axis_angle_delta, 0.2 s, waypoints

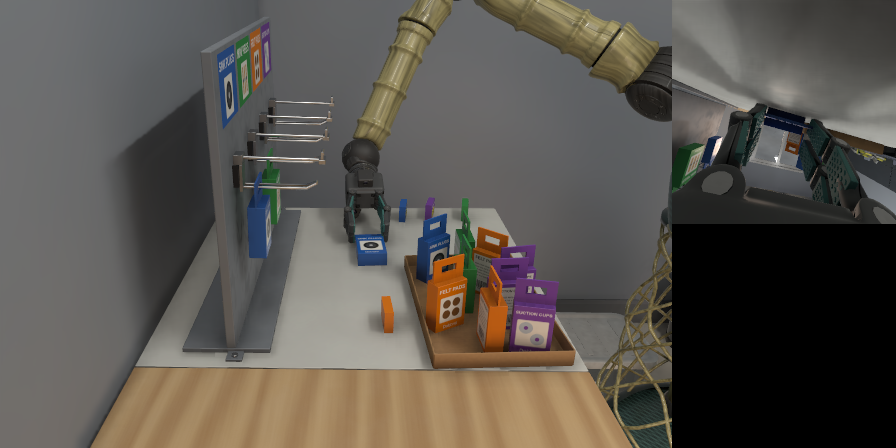R 716 -429 31, 50 78 -38, -85 53 0, 55. Camera 1418 489 522, -52 -76 -38, -83 56 -1

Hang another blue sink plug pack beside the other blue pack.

position: 0.0 -0.1 1.7; rotation: -0.42 0.71 0.57 0.7; gripper: 5.2
